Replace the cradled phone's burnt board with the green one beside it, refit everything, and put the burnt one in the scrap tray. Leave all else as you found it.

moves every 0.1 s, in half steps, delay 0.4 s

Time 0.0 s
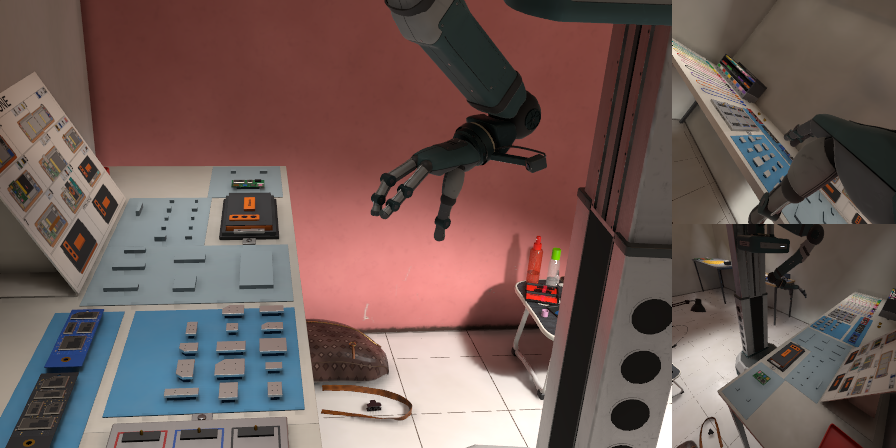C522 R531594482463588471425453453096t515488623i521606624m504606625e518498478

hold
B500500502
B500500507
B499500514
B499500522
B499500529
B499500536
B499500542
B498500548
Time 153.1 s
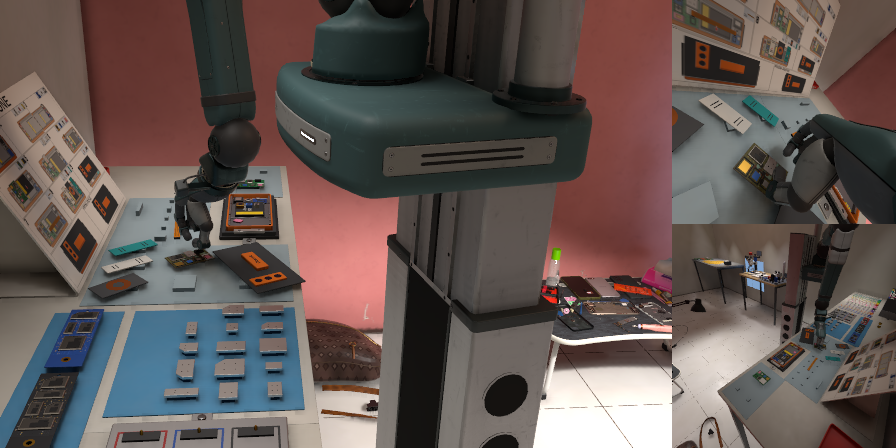C522 R444627529497600498440500580010t518529606i518565608m507543573e458487518

R495506496500498500500
R492514493
R492520493500496500500
R494520494
R495516496
R497510499
hold
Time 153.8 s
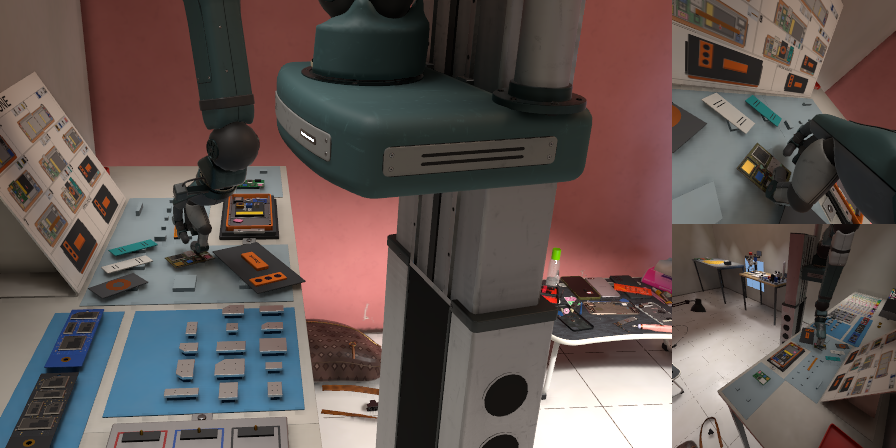C522 R443629528497600498439500579010t518529606i518565608m507544574e457489518

R500502500
hold
hold
Rt500503500i500496500
Rt500502500i500498499
Rt501504499i501496498m500500497
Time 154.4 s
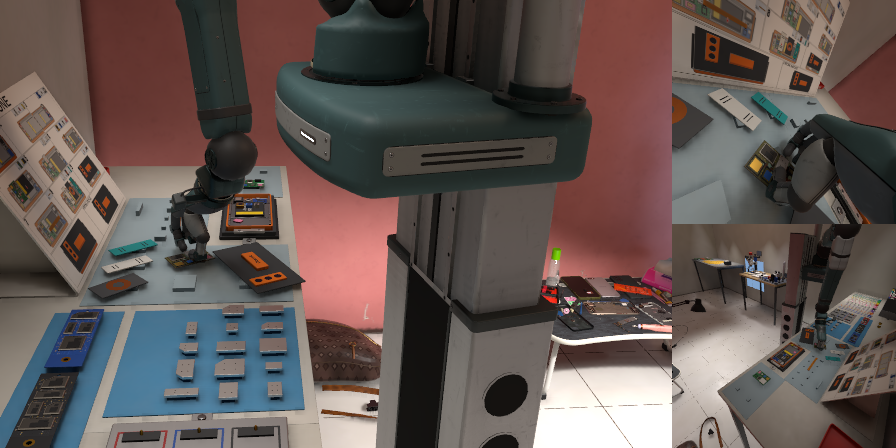C522 R442632527497600497438500579010t517529606i518565608m507544574e456492518

Rt501505498i501496498
Rm500500497
Rt500506498m500500497
Ri500495498m500500497
Rm500500497
Rm500500497
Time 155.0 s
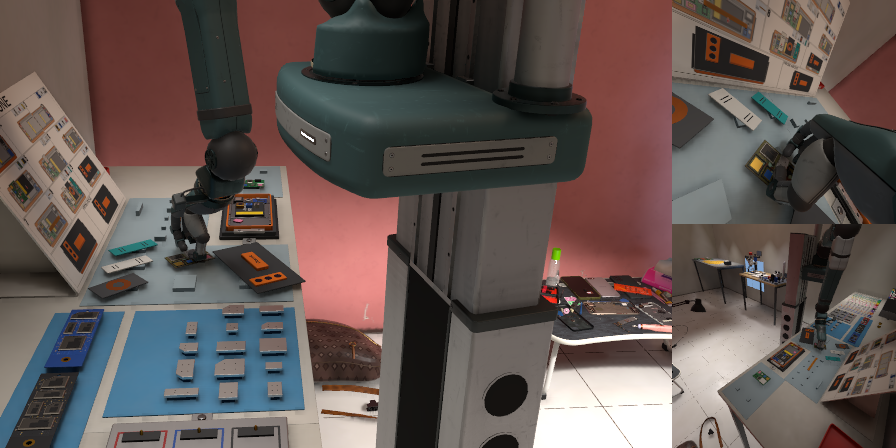C522 R442632527497600497438500579008t518531606i518563607m507544571e456492518

hold
Rm500500497
hold
R500498500
R500496500m500501498
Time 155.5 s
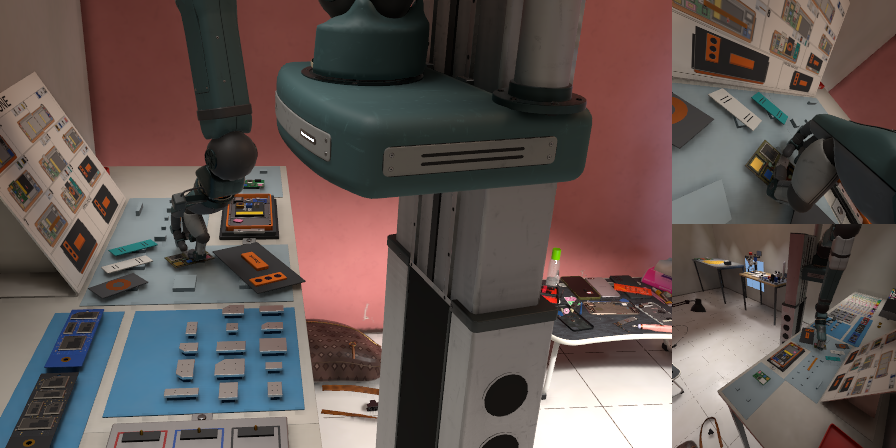C522 R442632527497600497438500579008t518531606i518563607m507544566e456492518

R500492500
R500492500
R500494500
hold
hold
hold
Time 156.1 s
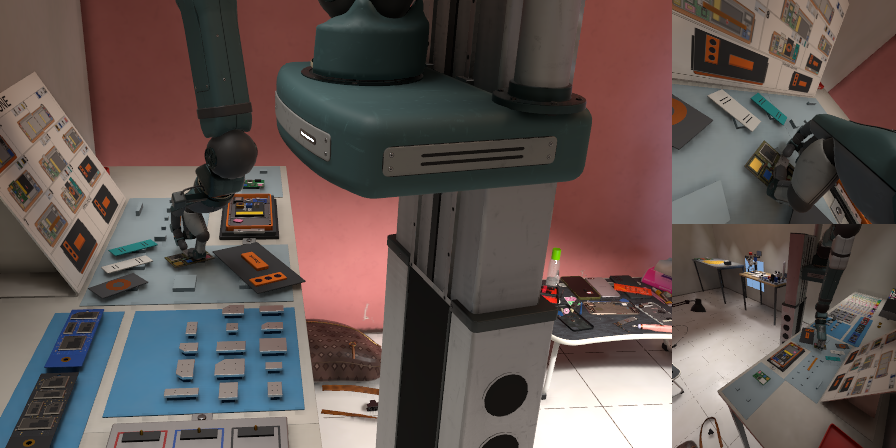C522 R442631527497600498438500579008t518531606i518563607m507545563e456491518

R500490504
R503480514500504500500
R507478544500510500500
R511484573500516500500
R514492599498520501500
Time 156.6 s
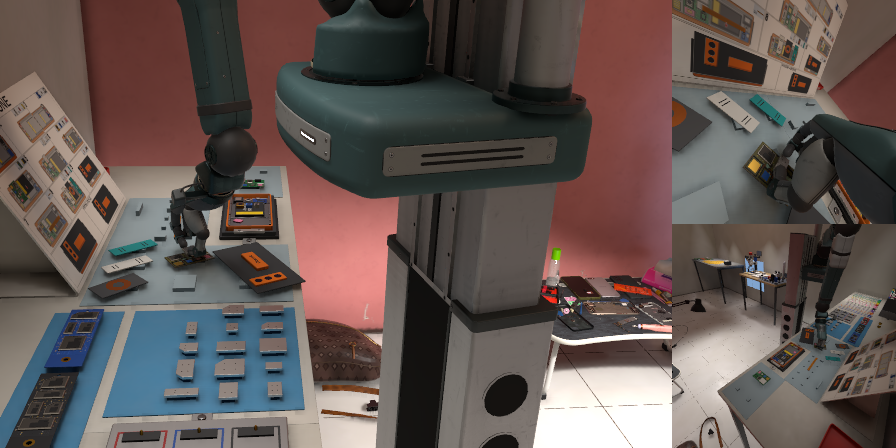C522 R442629528497600498438500579008t518531606i518563607m507545563e456489518

R518498611498522501500
R521498616498522501500
R521498618500520500500
R521500618500518500500
R521500618500518500500
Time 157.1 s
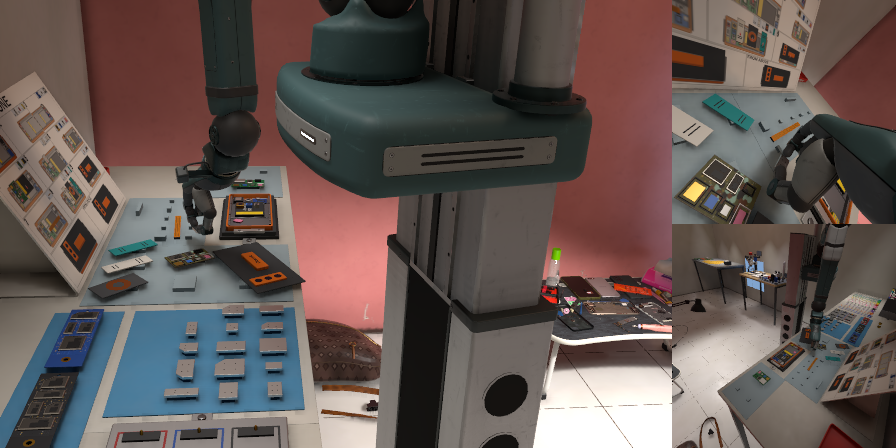C522 R444626547496600497451501587008t518531606i518563607m507545563e465485523

R521498618501516502500
R521498618501516502500
R521500618498514501500
R520500619498514501500
R519498617501512502500
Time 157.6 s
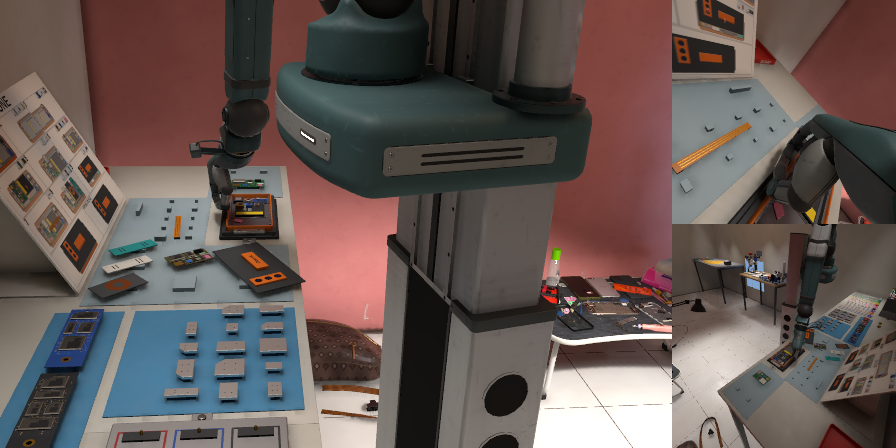C522 R449626578495600497466502594008t518531606i518563607m507545563e476489530

R520500614501512502500
R520502611501510502500
R519506601501510502500
R513514572
R508520541
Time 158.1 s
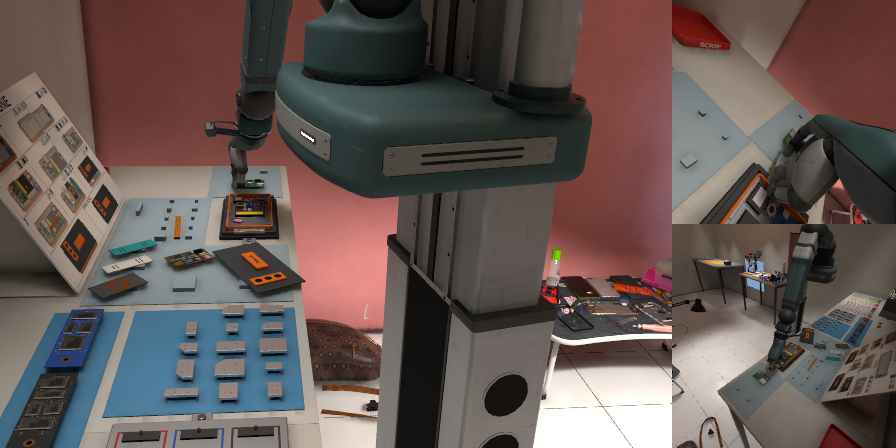C522 R453626609494600496478503597008t518531606i518563607m507545563e483501536

R505516518502502499500
hold
hold
hold
hold
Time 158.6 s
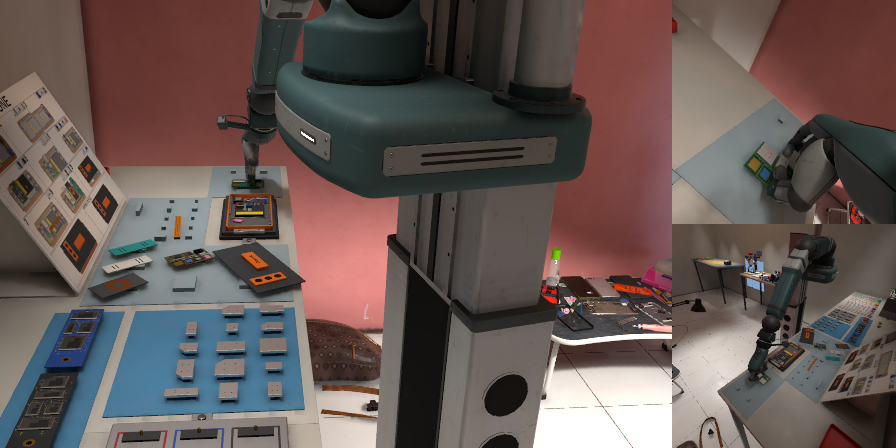C522 R456629625493600496483503598008t518531606i518563607m507545563e486517537

R500500500500500500500
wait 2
R500504500501502502500
R498508501499504503500
R498510501
R500508500
hold
R500502500t500507497i501495499
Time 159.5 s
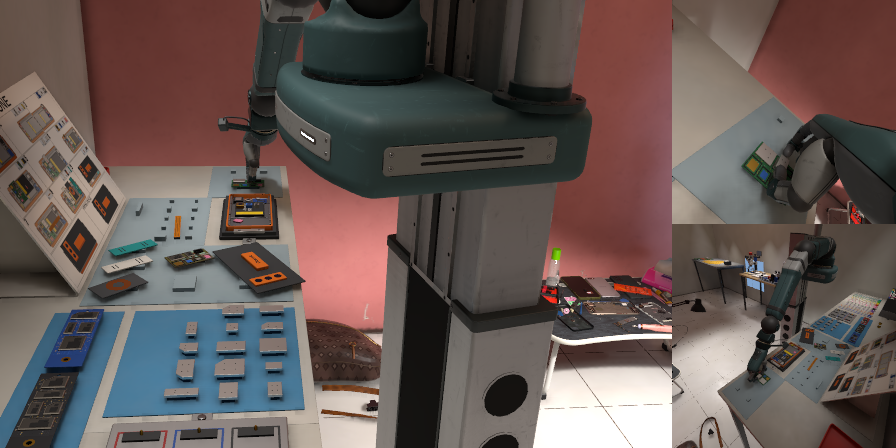C522 R456630625492600496484502599008t518531606i518563607m507545563e487518537

hold
hold
hold
hold
Rt500504498i500496498
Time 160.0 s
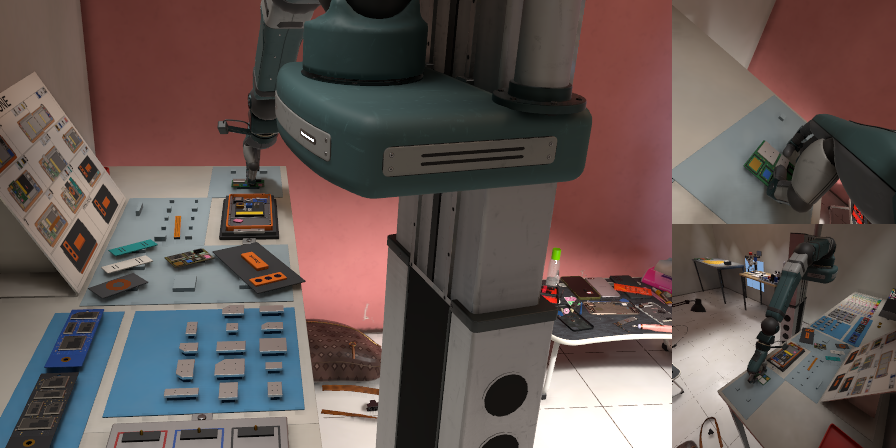C522 R456632626492600496485503599008t518531606i518563608m507545563e487519537

Rt500501500i500499500
Rt500498500i500502500
hold
hold
Rm500499504
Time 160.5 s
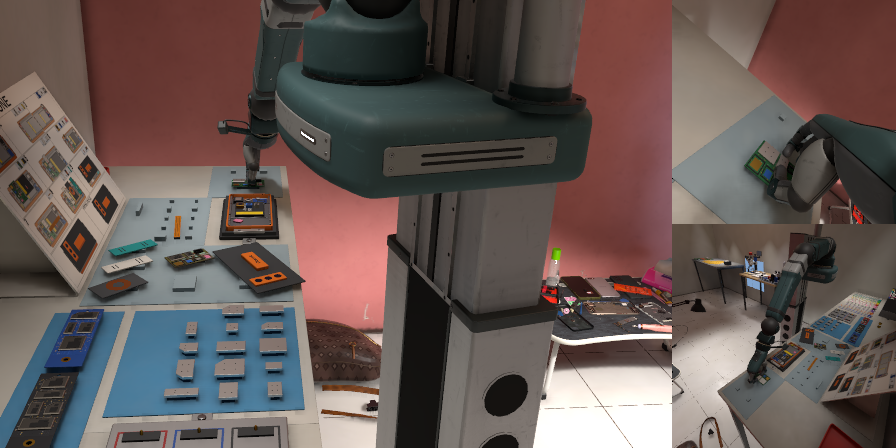C522 R456632626492600496485503599008t517531606i518563608m507545563e487519537

R500494500m500498507
R501482497501502502500m500499509
R502470490502504504500
R502462470502508508500i500500499m500501504
R501466447502514512500
